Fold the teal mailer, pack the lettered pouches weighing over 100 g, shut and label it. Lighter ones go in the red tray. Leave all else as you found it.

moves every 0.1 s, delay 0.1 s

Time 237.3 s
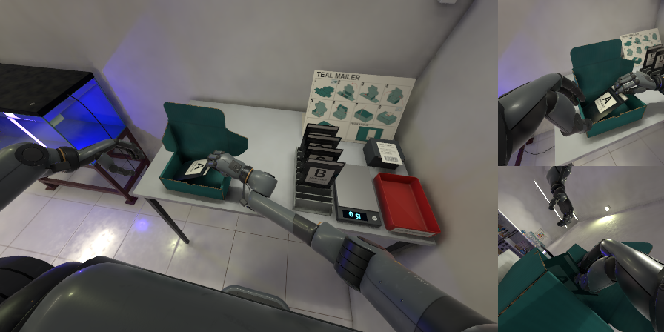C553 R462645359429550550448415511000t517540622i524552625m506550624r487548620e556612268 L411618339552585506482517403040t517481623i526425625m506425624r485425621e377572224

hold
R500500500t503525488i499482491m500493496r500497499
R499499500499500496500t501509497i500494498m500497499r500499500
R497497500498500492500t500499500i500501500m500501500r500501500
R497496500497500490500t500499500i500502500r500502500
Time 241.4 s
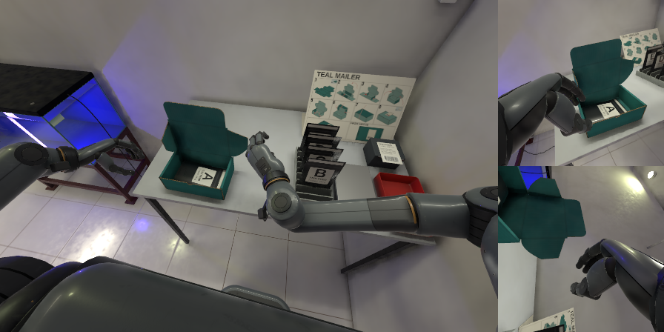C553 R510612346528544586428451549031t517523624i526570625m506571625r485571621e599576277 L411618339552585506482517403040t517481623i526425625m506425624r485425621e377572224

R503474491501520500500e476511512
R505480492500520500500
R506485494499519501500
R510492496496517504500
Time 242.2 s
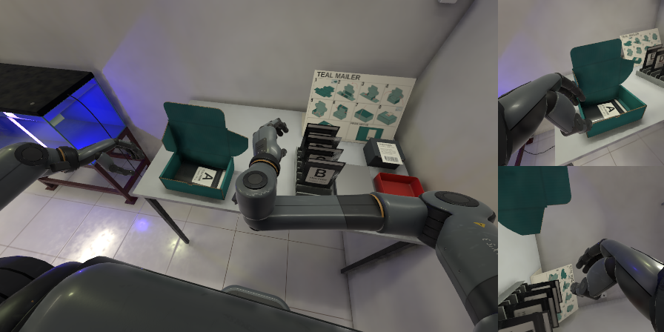C553 R520599340560559554469455584031t517523624i526570625m506571625r485571621e587586280 L411618339552585506482517403040t517481623i526425625m506425624r485425621e377572224

R526503502488510511500e511504490
R529505503488510511500
R532507504488510511500
R534509505488510511500
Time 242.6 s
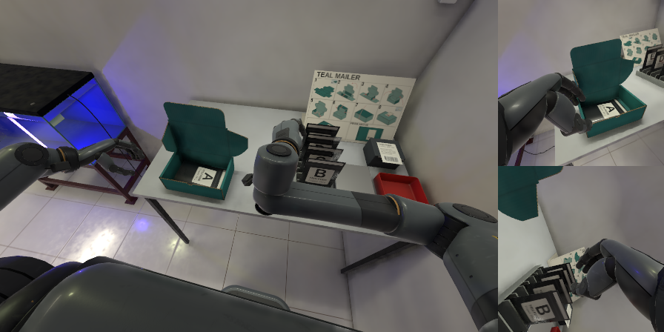C553 R532601341555577533488468594031t517523624i526570625m506571625r485571621e591589275 L411618339552585506482517403040t517481623i526425625m506425624r485425621e377572224

R536511506488510511500
R539514507488510511500e515503484
R540517508488510511500
R542520508488510511500
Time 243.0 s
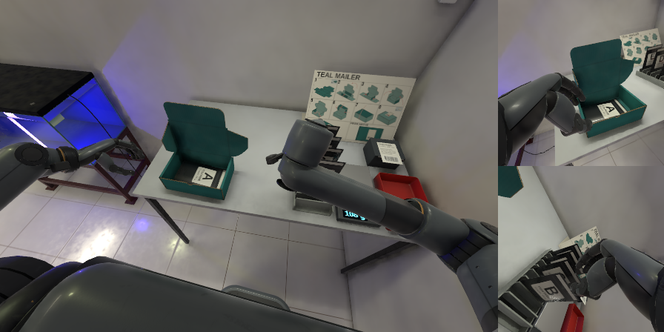C553 R547607343544589510507486599031t517523624i526570625m506571625r485571621e597592268 L411618339552585506482517403040t517481623i526425625m506425624r485425621e377572224

R541522508489509510500
R526514505494506506500
R509505502498502502500
hold
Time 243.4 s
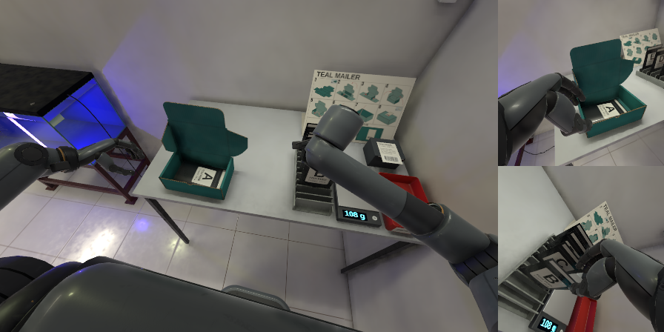C553 R560615345533594494518500598031t517523624i526570625m506571625r485571621e601593262 L411618339552585506482517403040t517481623i526425625m506425624r485425621e377572224

hold
hold
hold
R500509500t500506500i500495500m500495500r500495500
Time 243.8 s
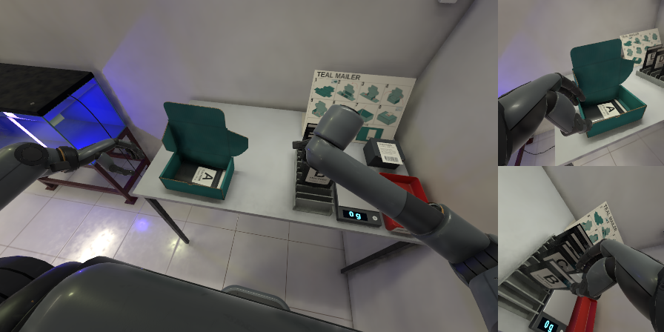C553 R560615345534594494518500598031t517523624i526570625m506571625r485571621e601593262 L411618339552585506482517403040t517481623i526425625m506425624r485425621e377572224

R500519500
R500524499t500506500i500495500m500495500r500495500
R500522499t500501500i500499500m500499500r500495500
R501513500t501509498i500495499m500497499
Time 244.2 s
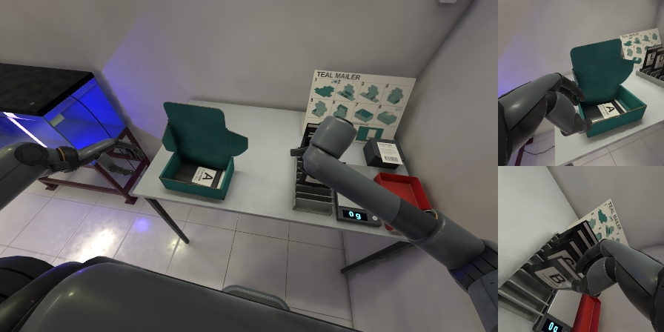C553 R560622345534594494518500598020t517529624i525565625m506565625r486566621e601595260 L411618339552585506482517403040t517481623i526425625m506425624r485425621e377572224

R500505500t500503500i500497500m500497500r500498500
Rt500507498i500496499m500498499r500499500
Rt501513496i499493498m500496499r500495500
Rt500503500i500496500m500496500
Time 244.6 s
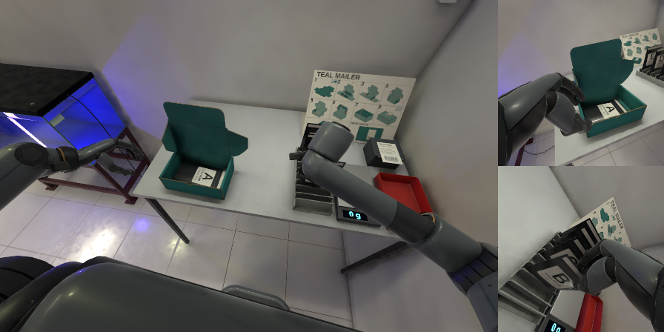C553 R560625345534594494518500598012t517534623i525562624m506563624r486563621e601596259 L411618339552585506482517403040t517481623i526425625m506425624r485425621e377572224

Rr500495500
Rt499492502i500504501m500497501r500495500
Rm500496500r500495500
Rm500495500r500495500
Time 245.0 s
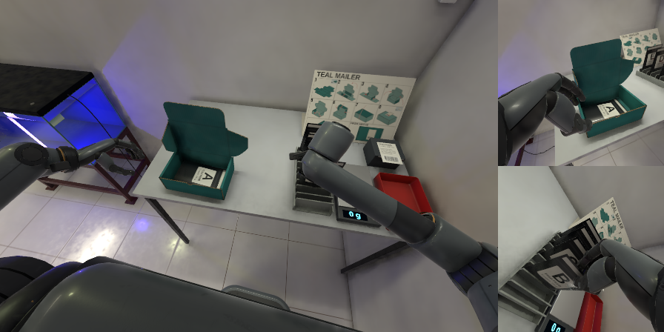C553 R560625345534594494518500598007t517535623i525560624m506558625r487556621e601596259 L411618339552585506482517403040t517481623i526425625m506425624r485425621e377572224

Rm500495500
Rm500495500
Rt502515496i499492498m500497498r500501500
Rt500502500i500499500m500498500r500499500
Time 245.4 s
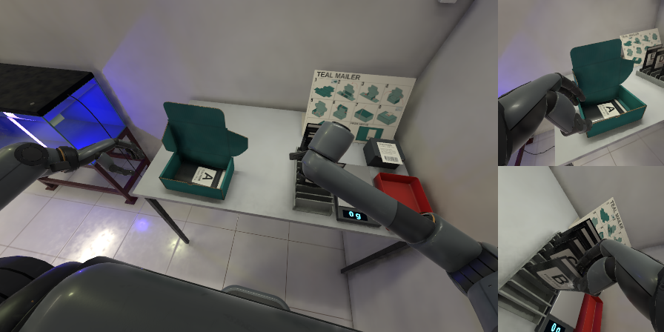C553 R560625345534594494518500598007t517533623i525561624m506552625r487552621e601596259 L411618339552585506482517403040t517481623i526425625m506425624r485425621e377572224

Rt500498501i500497501m500500501
Ri500499501m500501500r500499500
Ri500496500m500501499
Ri499494500
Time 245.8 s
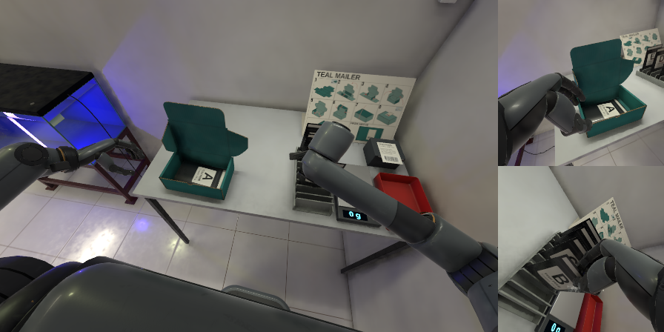C553 R560625345534594494518500598004t517534624i524557625m506553625r487551621e601596259 L411618339552585506482517403040t517481623i526425625m506425624r485425621e377572224

Rt500499500
Rt501510497i500496498m500498499
Rt503525490i499489494m500493497
Rt505536482i499483490m500489495r500497500
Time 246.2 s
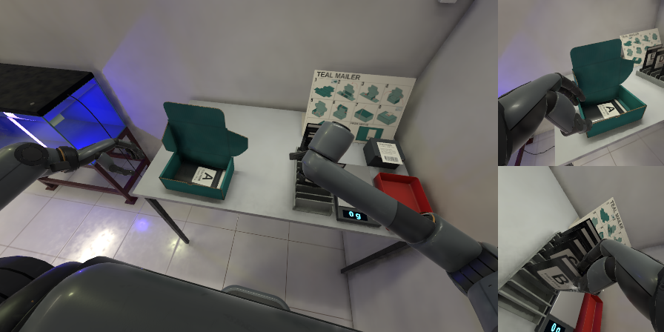C553 R560625345534594494518500598000t517537623i524552624m506552624r487552621e601596259 L411618339552585506482517403040t517481623i526425625m506425624r485425621e377572224

Rt505534482i498480489r501493497
R500496500t505532483m500489495r501492496
R500477500r501492496e503491507
R501458500r500494497e503485512
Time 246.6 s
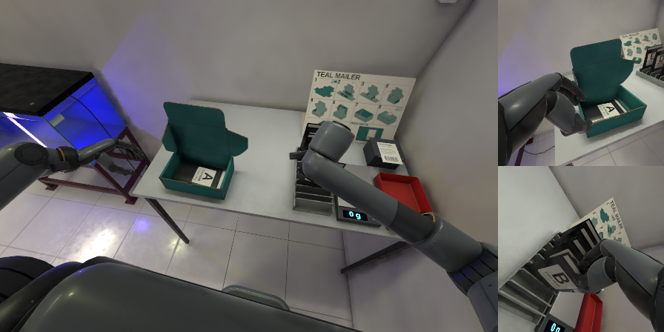C553 R560623345534594494518500598000t517540622i524552624m506551624r487549621e601596259 L411618339552585506482517403040t517481623i526425625m506425624r485425621e377572224

R502456499
R506466498
R522482496
R539495493
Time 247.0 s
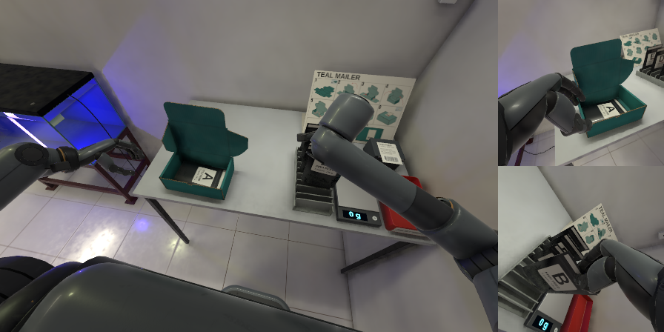C553 R563607344534594494517500598000t517540622i524552624m506550624r487549620e602591263 L411618339552585506482517403040t517481623i526425625m506425624r485425621e377572224

R551502491
R554503490
R553504490e523490463
R549508491e519489465
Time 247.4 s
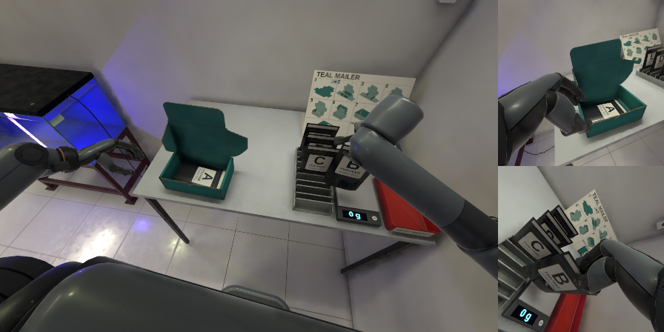C553 R584608341534594494518500598000t517540622i524552624m506550624r487548620e611589251 L411618339552585506482517403040t517481623i526425625m506425624r485425621e377572224

R542518493500501500500
R533526494
R518523496
R506513499t503525488i499485492m500492495r500497499
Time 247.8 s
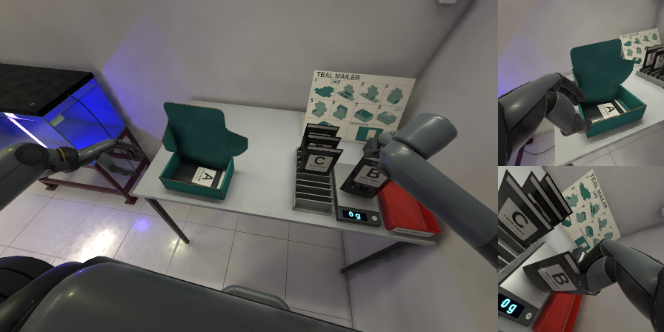C553 R600616338534594493518500598000t517540622i524552624m506550624r487548620e617586237 L411618339552585506482517403040t517481623i526425625m506425624r485425621e377572224

R500505500t501509497i500495498m500497499r500499500
R499501500t500499500i500501500m500501500r500501500
Rt500499500i500501500m500501500r500501500
Rt500498500i500501500m500502500r500502500
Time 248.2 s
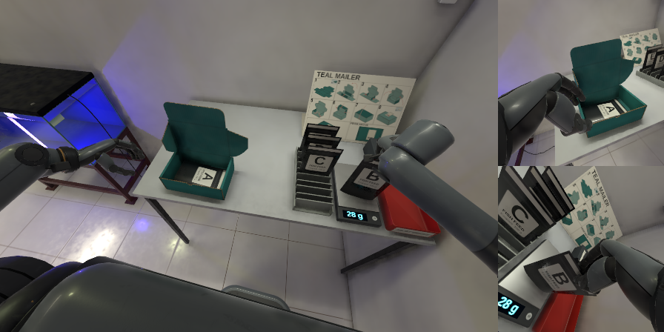C553 R601618337534594494518500598000t518539623i524554624m506551624r487549621e617587235 L411618339552585506482517403040t517481623i526425625m506425624r485425621e377572224

Rt500498500i500502500m500502500r500503500
R500500500t500495500i501505500m500507500r499508500
Rt499493500i501507500m500509500r499508500
Rt499495500m500508500r499509500
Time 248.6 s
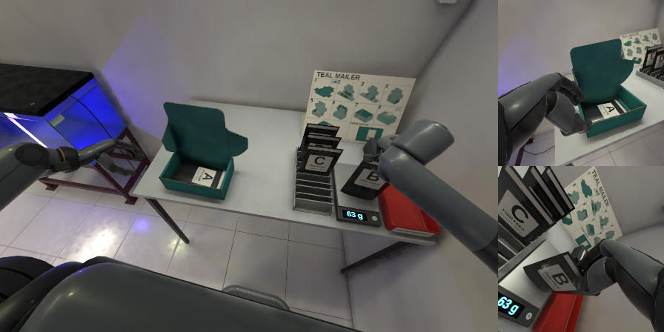C553 R601618337534594494518500598007t518534623i525558624m506556624r487555621e617587235 L411618339552585506482517403040t517481623i526425625m506425624r485425621e377572224

Rt500498501r499507500
hold
Rt500500501
hold
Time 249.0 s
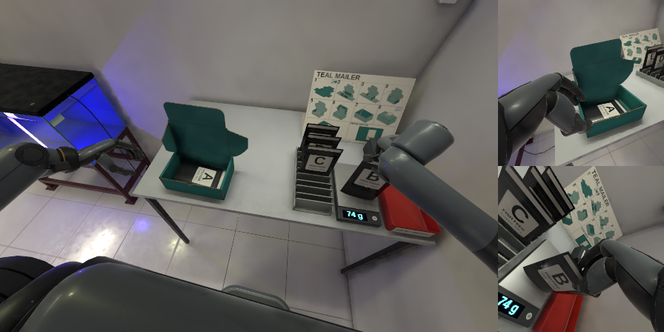C553 R601618337534594494518500598015t517531623i525562624m506562624r486562621e617587236 L411618339552585506482517403040t517481623i526425625m506425624r485425621e377572224

hold
Rt500506500i500497501m500496501r500496500
hold
Rt500506500i500495500m500495500r500496500
Rt500506500i499493500m500494500r500496500
Rt500505500m500494500r500496500
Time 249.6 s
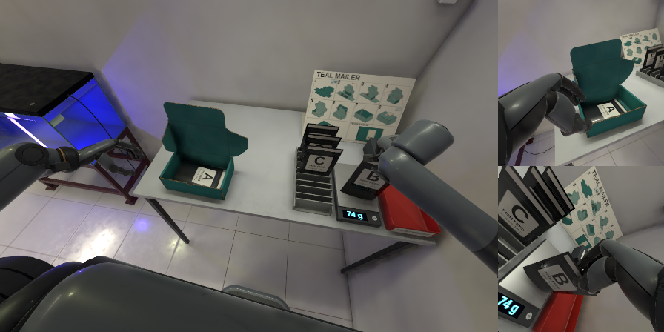C553 R601618337534594494518500598008t517535624i525560625m506559625r486560621e617587235 L411618339552585506482517403040t517481623i526425625m506425624r485425621e377572224

Rt500505500i499494500m500495500r500496500
R501493499502500500500t501508497i500495498m500499499r501493500
R503481499505500499500t503523490i499487494m500496497
R513477497510500498500t505535480i498481489m500491494
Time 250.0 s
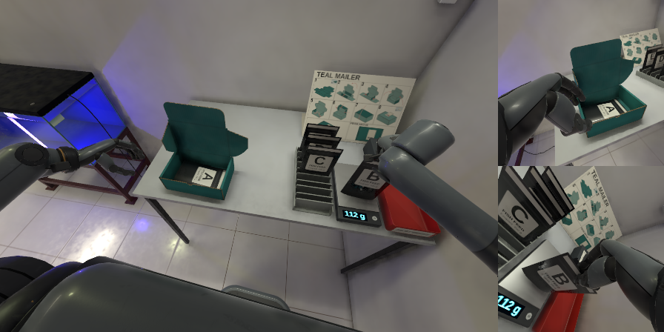C553 R601617337534594495518499598000t517539624i524554626m506554625r487554621e617587235 L411618339552585506482517403040t517481623i526425625m506425624r485425621e377572224

R527486493515500498500t506536479i498478488m500490494r500494497
R539495490518500497500t506535480i498476488m500489494r501493497
R546499489519500496500
R545500489520500496500
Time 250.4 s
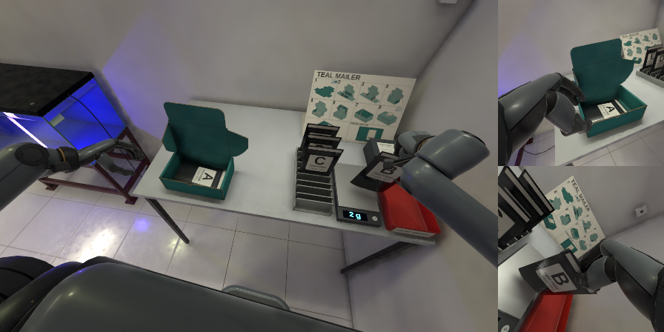C553 R611611336537592513518479596000t517543623i524555625m506553624r487552621e620584222 L411618339552585506482517403040t517481623i526425625m506425624r485425621e377572224

R537501490520500497500
R529504487520500497500
R523507480520500496500
R520511472520500496500
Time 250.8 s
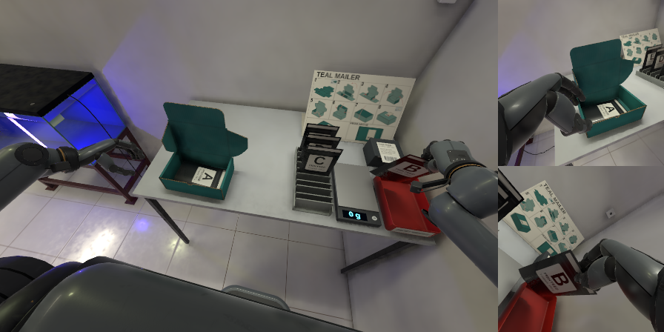C553 R626610333541584536516455588000t517542623i524555625m506553624r487551621e615589203 L411618339552585506482517403040t517481623i526425625m506425624r485425621e377572224

R517513466520501496500
R514516466519501497500
R510518470517500497500
R507519475515500498500
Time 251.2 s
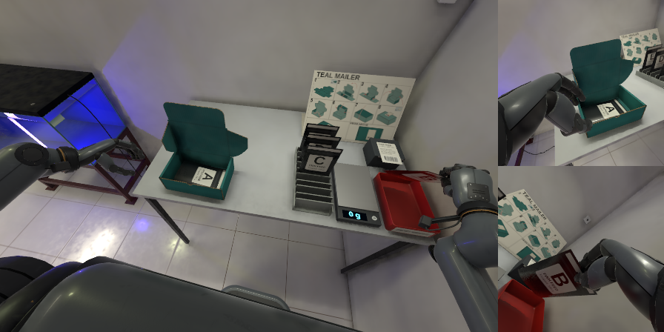C553 R635614320546566560513428569000t517542623i524555625m506553624r487551621e589609189 L411618339552585506482517403040t517481623i526425625m506425624r485425621e377572225

R504522479516500498500e413536533
R503526484518500497500e425526543
R501535493514500498500e452514539
R500542502509500499500e480506526
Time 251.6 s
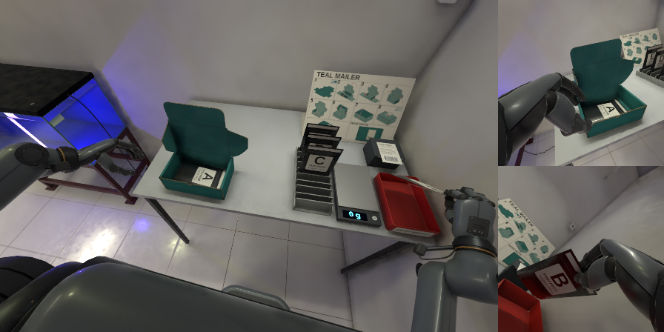C553 R638622309548548574509414550000t517542623i524555625m506553624r487551621e555624200 L411618339552585506482517403040t517481623i526425625m506425624r485425621e377572224

R500547506e498503516
R501548506503501500500e505503513
R501541504504501500500m500490495r501493497e506502513
R500533502504500499500e508501510
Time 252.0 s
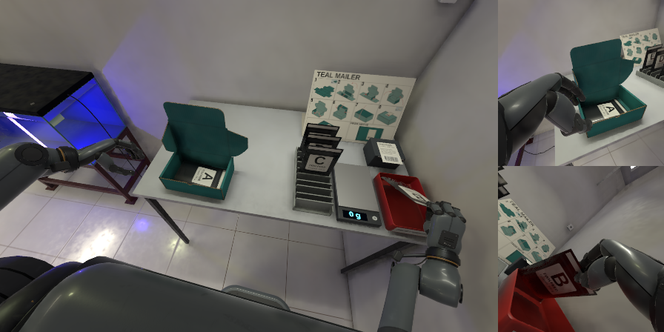C553 R638639310549541577508410543000t517543623i524555625m506553624r487551621e551626208 L411618339552585506482517403040t517481623i526425625m506425624r485425621e377572224

R500525501504500499500e508501508
R500518500504500500500
R500510499502500500500
R500503500
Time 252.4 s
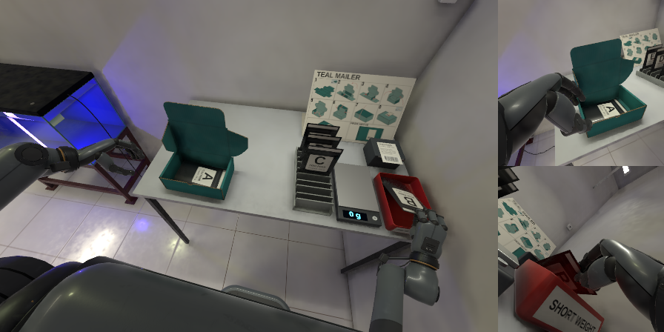C553 R639653311550534580506407535000t517542623i524555625m506553624r487550621e554627213 L411618339552585506482517403040t517481623i526425625m506425624r485425621e377572224

hold
hold
R500498501495500501500t504529486i498480491m500493497r500496498
R500497501491500502500t501512496i499492497m500497499r500498499
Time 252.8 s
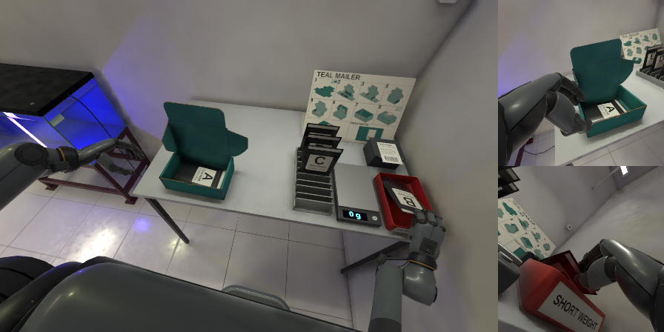C553 R639653311550534580506407536000t517542623i524555625m506553624r487550621e554627213 L411618339552585506482517403040t517481623i526425625m506425624r485425621e377572224

R500496501490500502500t500499500i500501500m500501500r500501500
R500497501489500502500t500501500i500501500m500500499r500501500
R500497501486500502500t500501500i500501500m500501500
R500498500483500503500t500502499
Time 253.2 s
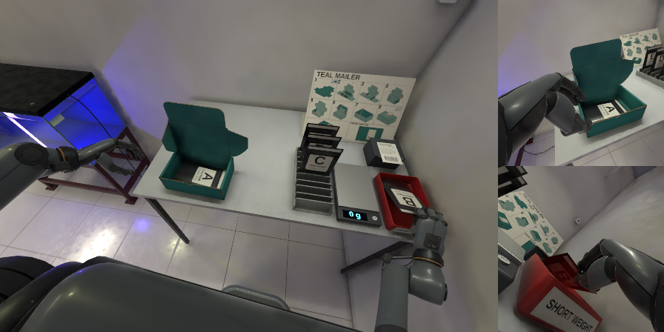C553 R639653312548548573509414550000t517539624i524556625m506554624r487551621e554626209 L411618339552585506482517403040t517481623i526425625m506425624r485425621e377572224

R500500499482500503500t500499499i500502500m500503500r500503500
R501501498481500503500
R501501498481500504500t500493499i501507499m500508500r499511500
R501501499481500504500t500496499i500503499m500503500r499506500
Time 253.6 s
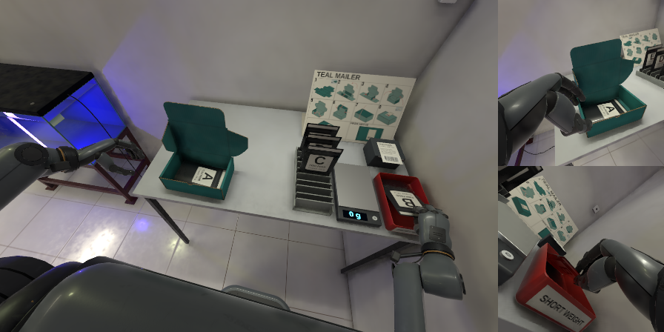C553 R639653311546568557513432572004t517537623i525559625m506557624r487554621e561624199 L411618339552585506482517403040t517481623i526425625m506425624r485425621e377572224

R501503499480500503500t500491499i501507499m500507500r499509500
R501504499480500503500t500496500i500502500m500503500r500504500
R501505499481500504500t500492501i501507501m500509501r499509500
R501505499481500504500t500496501i500503500m500505500r500505500
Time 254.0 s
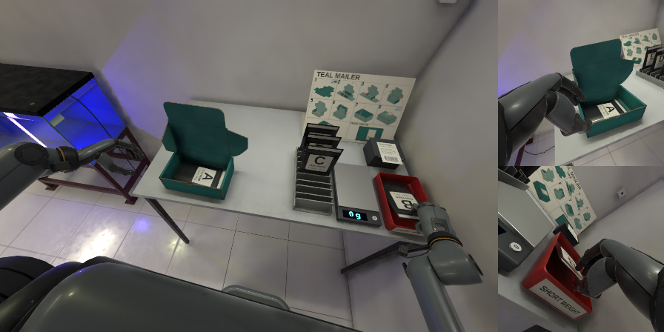C553 R638655311541584535516455588018t517529623i525565624m506564624r486563621e583614191 L411618339552585506482517403040t517481623i526425625m506425624r485425621e377572224

R501503499480500503500t500493501i501507500m500507500r499508500
R501500500480500503500t500498500i500502500m500501500r500502500
R501496500481500504500t500493500i500504500m500504500r500504500
R500487500483500504500t500496500i500501500m500502500r500501500e535464519
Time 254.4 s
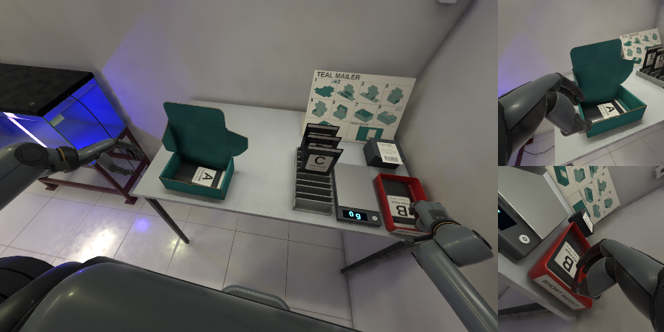C553 R638657310537592509518483597029t517525623i526570625m506570624r485571621e603600194 L411618339552585506482517403040t517481623i526425625m506425624r485425621e377572224

R500469499489500502500t500496500i500502500r500502500
R500454499t500500501i500501500
R498449501t500501500
R494451503500501501500t500502500i500499500r500499500
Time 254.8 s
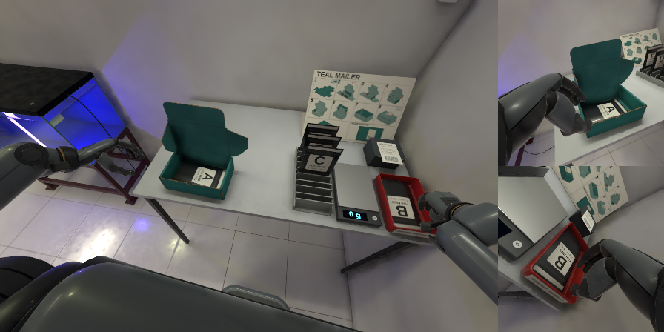C553 R638643309535594497518496598035t517521624i526572625m506572624r485573621e615586198 L411618339552585506482517403040t517481623i526425625m506425624r485425621e377572224

R482456508500502500500m500499500
R470460513500503500500i500499500m500501500
R461465517499503500500m500499500
R456470520499503500500m500501500r500499500e508499531
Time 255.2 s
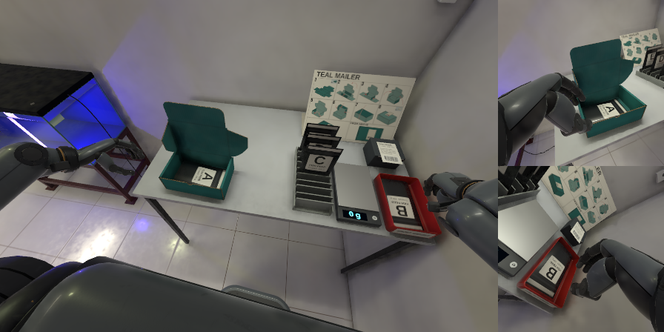C553 R628625313534594496522496598033t517522624i526571625m506572624r485572621e618579200 L411618339552585506482517403040t517481623i526425625m506425624r485425621e377572224

R453474521500503500500t500501500i500499500m500498500
R452478522500502500500
R450484524500502500500t500504499i500498500m500499500
R450489526499502500500t500501500i500499500m500499500
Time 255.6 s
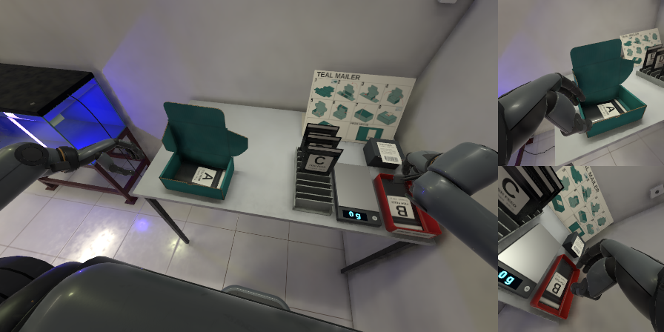C553 R608614322534594494525497597031t517523624i526570625m506571624r485571621e621581216 L411618339552585506482517403040t517481623i526425625m506425624r485425621e377572224

R452494527499500500500
R454498529499498500500
R456500532499497501500
R457501535499496501500
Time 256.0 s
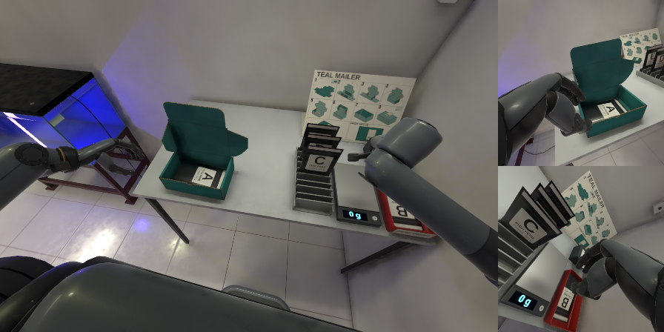C553 R588612334534594493525498597030t517524624i526570625m506570624r485571621e616589238 L411618339552585506482517403040t517481623i526425625m506425624r485425621e377572224

R458502538500496501500
R460503540500496500500
R461504541500496500500e472497543
R464505539500497501500e473495538
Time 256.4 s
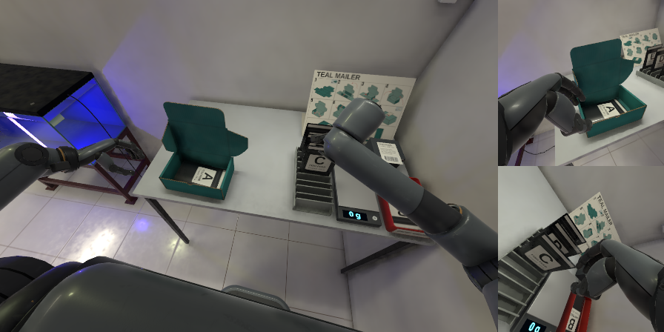C553 R570614350534594493520500598030t517524624i526570625m506570624r485571621e605592259 L411618339552585506482517403040t517481623i526425625m506425624r485425621e377572224

R478503525500498501500
hold
hold
hold
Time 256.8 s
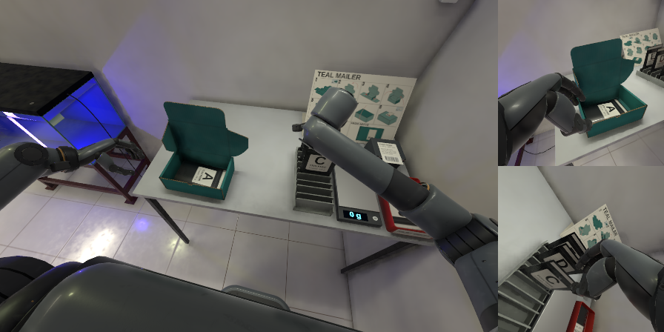C553 R563614359534594493518501598030t517524624i526570625m506570624r485571621e597590270 L412618339552585505482517403040t517481623i526425625m506425624r485425621e377572224

hold
hold
hold
R500500501
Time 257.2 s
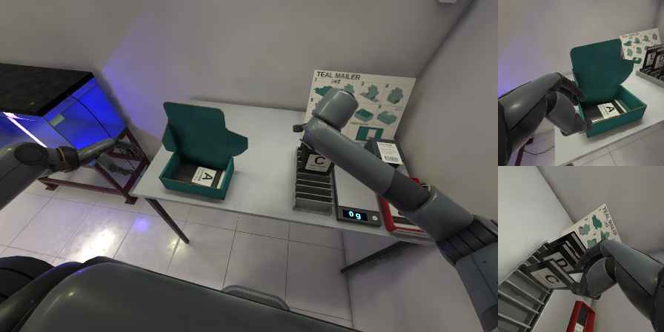C553 R563615359534594494518500598030t517524624i526570625m506570624r485571621e597590269 L411618339552585506482517403040t517481623i526425625m506425624r485425621e377572224

R501500500
hold
hold
hold
R500510500t500505500i500495500m500495500r500495500
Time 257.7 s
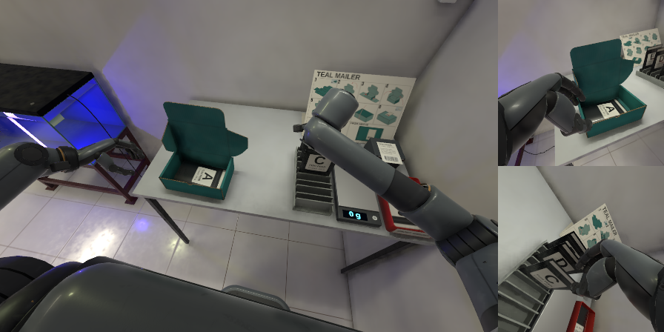C553 R563615359534594494518500598030t517524624i526570625m506570624r485571621e597590270 L411618339552585506482517403040t517481623i526425625m506425624r485425621e377572224

R500520500
R500524499t500505500i500495500m500495500r500495500
R501522499t500504500i500496500m500496500r500495500
R501513500t500507498i500496499m500498499
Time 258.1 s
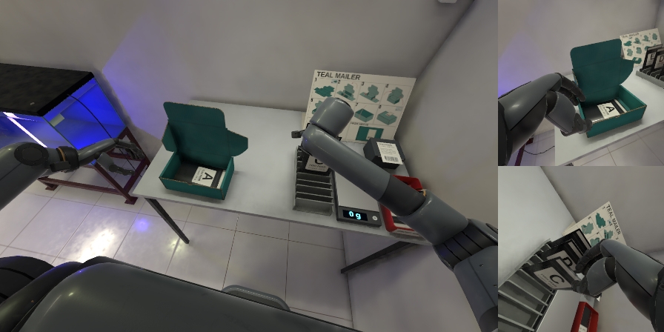C553 R563620359534594494518500598021t517528624i525565625m506566624r486566621e597592268 L411618339552585506482517403040t517481623i526425625m506425624r485425621e377572224

Rt500501500i500498500m500498500r500498500
Rt500505499i500497499m500499500
Rt501512496i499493498m500497499r500495500
Rt500502500i500497500m500497500
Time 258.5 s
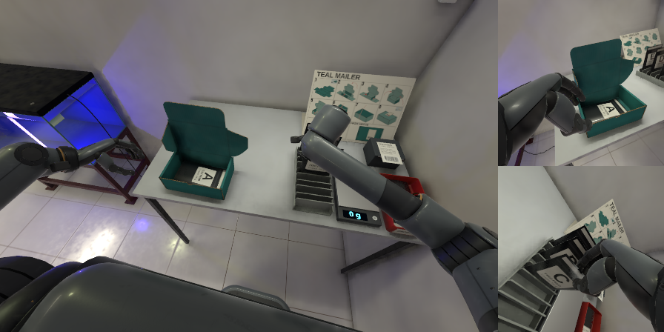C553 R563625359534594494518500598013t517533623i525561624m506562624r486562621e596593267 L411618339552585506482517403040t517481623i526425625m506425624r485425621e377572224

Rt500499501i500499501m500496500r500495500
Ri500499501m500497501r500495500
Rt500500501i500497500m500496500r500495500
Rt500502500i500496500m500496500r500495500
